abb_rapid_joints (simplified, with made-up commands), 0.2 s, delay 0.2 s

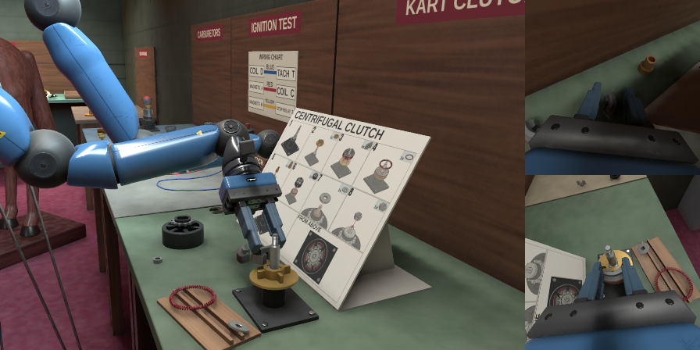R joints -38 37 63 -52 -94 -99, 641 3 943, 51 -59 -62, -76 -66 0, 33. L joints 28 22 76 31 -51 141, 696 445 889, 82 -1 -57, -2 -100 0, 39. Torso joints 668. Base. Camera 830 -658 1234, -28 93 -25, 96 29 2
T_ROB_R: MoveAbsJ [-38.1,37.0,62.9,-51.6,-93.8,-99.3], v10, fine, tool0;
T_ROB_R: g_MoveTo 32.8;
T_ROB_L: MoveAbsJ [28.2,22.2,75.7,31.1,-50.8,141.1], v10, fine, tool0;
T_ROB_L: g_MoveTo 38.9;
Set_torso [668.4];
Set_base [0.0,0.0,0.0];

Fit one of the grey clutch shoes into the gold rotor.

T_ROB_R: MoveAbsJ [-38.0,37.0,61.5,-51.4,-92.8,-98.3], v30, fine, tool0;
T_ROB_R: g_MoveTo 26.9;
Set_base [0.0,-0.1,0.0];
